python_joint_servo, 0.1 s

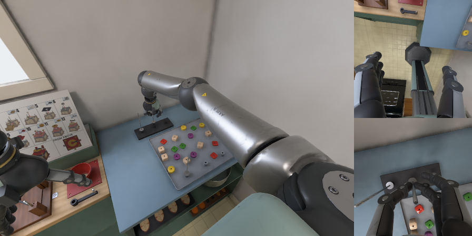R joints 88 13 -116 32 -58 7 -145, 800 -285 136, 34 -11 -93, -18 -98 6, 0, tips 0 -9 145, 23 25 147, 0 8 146, -23 25 147. L joints 138 34 -112 130 -69 34 -85, 389 133 365, 0 0 -100, 0 -100 0, 126, tips 0 76 145, 23 -74 147, 0 -74 147, -23 -74 147. Torso joints 845. Base. Head -32 42. Camera 128 -44 729, 63 -39 -67, -53 -85 0
right.servo_j([1.542, 0.230, -2.019, 0.550, -1.013, 0.118, -2.528])
right.gripper.move(0.000)
right.move_thumb(0.000, -0.009, 0.145)
right.move_index(0.023, 0.025, 0.147)
right.move_middle(0.000, 0.008, 0.146)
right.move_ring(-0.023, 0.025, 0.147)
left.servo_j([2.410, 0.593, -1.950, 2.276, -1.208, 0.593, -1.481])
left.gripper.move(0.126)
left.move_thumb(0.000, 0.076, 0.145)
left.move_index(0.023, -0.074, 0.147)
left.move_middle(0.000, -0.074, 0.147)
left.move_ring(-0.023, -0.074, 0.147)
torso.move(0.845)
base.move(0.000, 0.000, 0.000)
head.move(-0.554, 0.728)

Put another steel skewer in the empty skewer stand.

right.servo_j([1.540, 0.231, -2.019, 0.551, -1.010, 0.116, -2.526])
right.move_thumb(0.000, -0.002, 0.143)
right.move_middle(0.000, -0.002, 0.142)
